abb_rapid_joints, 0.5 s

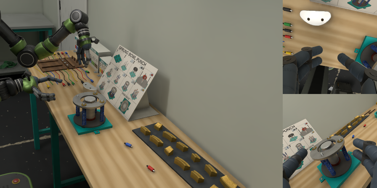R joints -59 -51 134 -106 -55 -148, 343 -224 186, 85 -53 -7, -52 -79 -33, 86, tips 0 -52 146, 12 51 146, -12 51 147. L joints -21 32 104 37 -111 140, 546 -25 215, -3 2 -100, 12 -99 -3, 28, tips 0 23 146, 12 -22 147, -12 -22 146. Torso joints 638. Base. Camera 64 -1441 783, 46 77 -44, 87 -48 9
T_ROB_R: MoveAbsJ [-58.9,-50.7,134.5,-105.8,-54.9,-148.5], vmax, fine, tool0;
T_ROB_R: g_MoveTo 85.6;
T_ROB_R: Set_thumb [0.0,-51.8,145.5];
T_ROB_R: Set_index [11.5,50.6,146.4];
T_ROB_R: Set_middle [-11.5,51.1,146.7];
T_ROB_L: MoveAbsJ [-21.2,31.8,104.2,36.8,-111.5,140.1], vmax, fine, tool0;
T_ROB_L: g_MoveTo 28.0;
T_ROB_L: Set_thumb [0.0,23.3,145.5];
T_ROB_L: Set_index [11.5,-21.8,146.8];
T_ROB_L: Set_middle [-11.5,-21.7,146.4];
Set_torso [638.2];
Set_base [0.0,0.0,0.0];

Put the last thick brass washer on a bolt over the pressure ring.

T_ROB_R: MoveAbsJ [-58.9,-50.7,134.5,-105.8,-54.9,-148.4], vmax, fine, tool0;
T_ROB_R: g_MoveTo 85.9;
T_ROB_R: Set_thumb [0.0,-52.0,145.5];
T_ROB_R: Set_index [11.5,51.0,146.4];
T_ROB_R: Set_middle [-11.5,51.1,146.1];
T_ROB_L: MoveAbsJ [-5.8,28.8,108.0,34.1,-110.9,142.7], vmax, fine, tool0;
T_ROB_L: g_MoveTo 28.3;
T_ROB_L: Set_thumb [0.0,23.6,145.6];
T_ROB_L: Set_index [11.5,-22.1,146.9];
T_ROB_L: Set_middle [-11.5,-22.1,146.5];
